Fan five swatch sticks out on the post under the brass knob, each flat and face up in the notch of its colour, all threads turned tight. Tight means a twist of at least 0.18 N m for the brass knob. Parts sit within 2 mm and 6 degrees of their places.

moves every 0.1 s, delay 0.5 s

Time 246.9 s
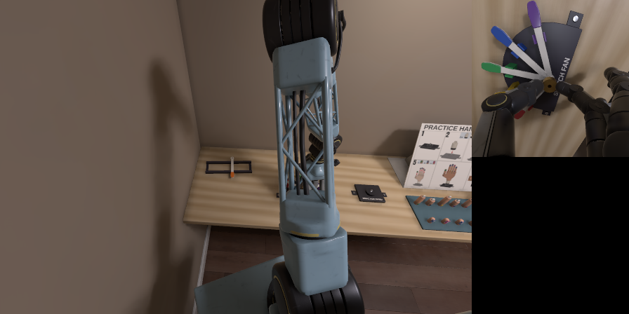C547 R577700391500600500503500400019t500477676i530595676m500519677r470595676e528533355

Rt500499500m500499500
R501500500m500501500
Rt500498500
R500500499500492500500t500498500m500500499
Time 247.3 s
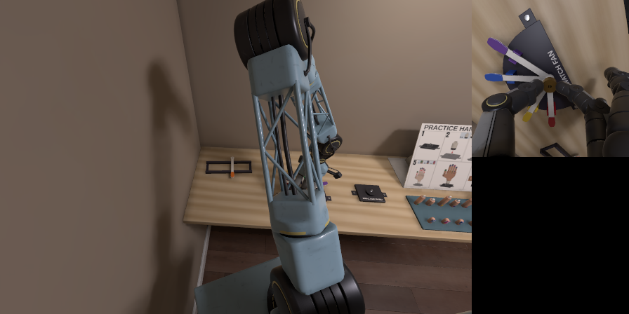C547 R577700391499600500437500423019t500477676i530595676m500519677r470595676e516538359

R500500499500478500500t500498500
R500500500500465500500t500496500m500503499
R500500500500457500500
R500500500500452500500m500503500
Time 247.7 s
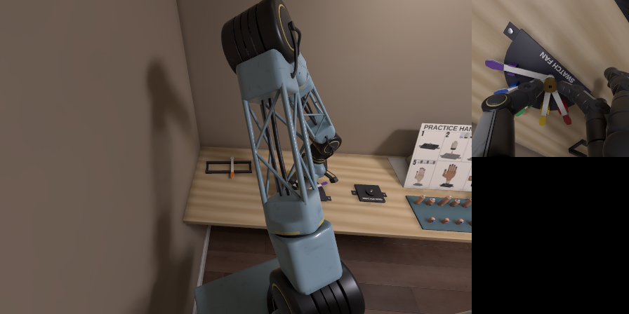C547 R577700391500600500419500442021t500477676i530595676m500521678r470595676e512540360

R500500500499450501500i500511494r500511494e529487492
R500500500499450501500i500520489m500501501r500517491
R501500500500449500500i500520488m500501501r500519489
R500500500501447500500i500518488r500516489
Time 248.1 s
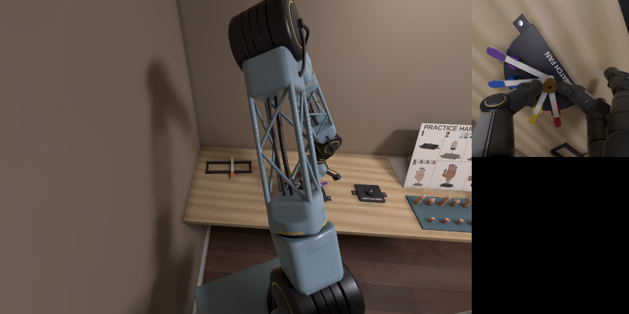C547 R577700391500600501446501416026t500474676i530595676m500523677r470595676e519537357

R500500500500446501500i500511492r500511491
R500500500500446501500r500509493
R500500501500445501500i500503497r500506495
R500499501500443500500
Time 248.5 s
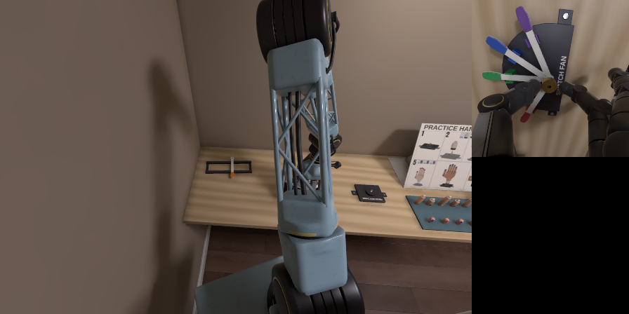C547 R577700391500600500507500400030t500472676i530604671m500525677r470604672e528533355

R500499501500442500500i500502498
R500500500500442501500r500501499
R500500500500442501500
R500500500500442501500
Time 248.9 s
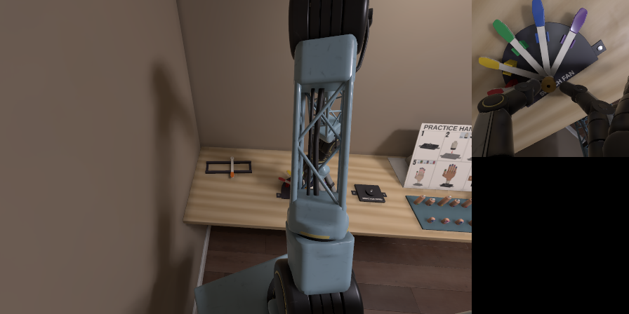C547 R577701391500600500577500436031t500472676i530623659m500526678r470620660e539529352

R499500500500442501500
R500500500500442500500
R500500500500442500500
R499500500500443501500
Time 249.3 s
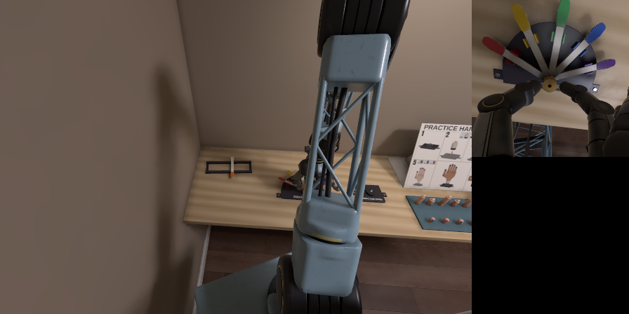C547 R577700392500600500599500517031t500472676i530624657m500526678r470624658e550527348

R499500500500443501500
R500500500500442501500
R499500500500442500500
R500500500500442500500
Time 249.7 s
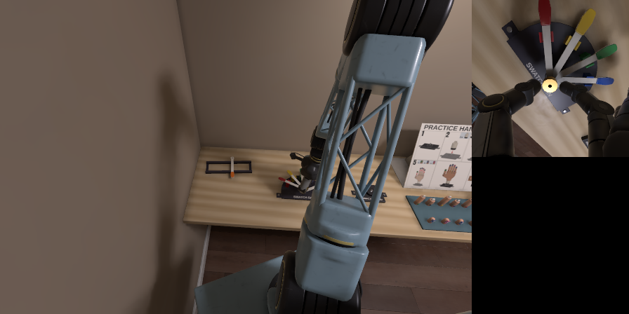C547 R577700392500600500550500587031t500472676i530625657m500526678r470624657e560527345

R500500500500443501500e530505490
R500500500500444501500
R500500500500449500500t500503500m500497500
R499501500500457500500t500505500m500495500
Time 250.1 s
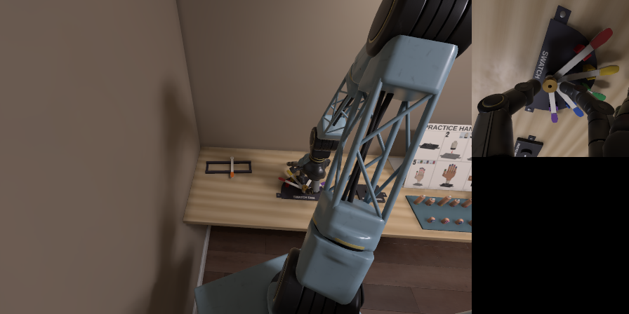C547 R577700392500600500466500594031t500472676i530625657m500526678r470624657e571527342

R500500500500470501500t500505500m500495500
R501500500500486501500t500501500m500495500
Rt500501500m500499500
R499500500500500500500t500505498i500498502m500492497r500498501
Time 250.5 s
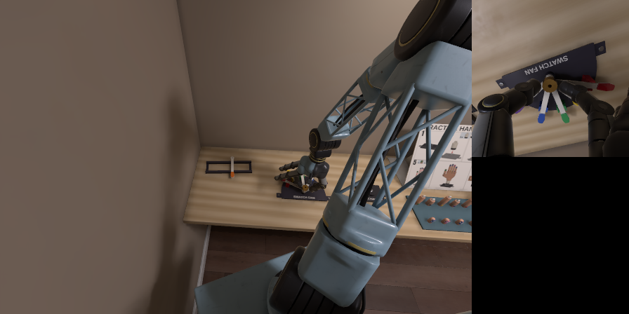C547 R577700392500600500407500536030t500472676i530625657m500526678r470624657e582529338

Rt500510497i500493506m500486495r500493506
Rt500514495i500493506m500481492r500493506
R499500500500507500500i500492506m500482493r500492506
R500500500500521500500i500492506m500482493r500492506
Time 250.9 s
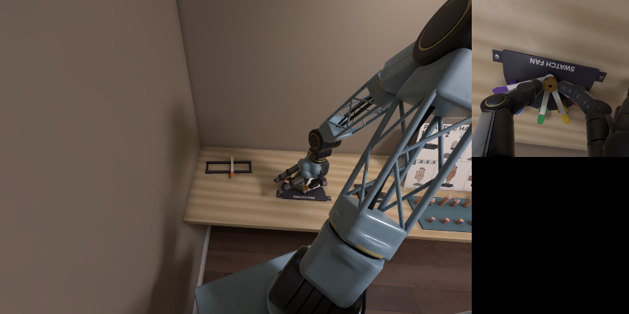C547 R577700392500600500401500490024t500475676i530625657m500522678r470624657e588531336

R500500500500535500500i500492506r500492506
R500500500500547500500i500492505r500492505
R500500500500554499500i500492505r500492505e477495508
R500500500500557499500i500492505r500492505
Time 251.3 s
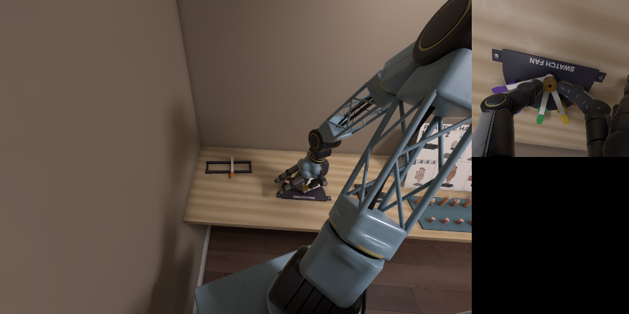C547 R577700392500600500400500491020t500476676i530619662m500520678r470618662e588530336

R500500500500558500500i500492505r500492505
R500500500500558500500i500492504r500492504
R500500500500558500500
R500500500500558500500
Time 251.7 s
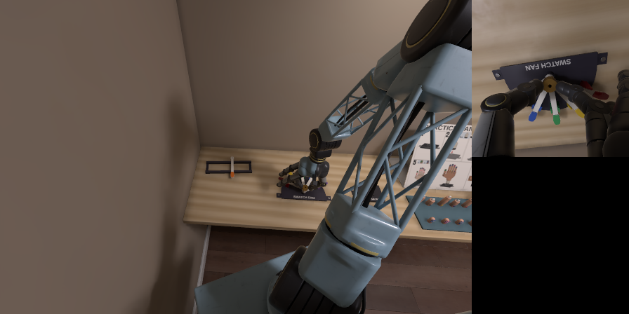C547 R577700392499600500407499537019t500477675i530610668m500519677r470610668e582529338

R500500500500558500500i500496501r500497501
R500500500500558499500
R500500499500558499500
R500500499500558500500
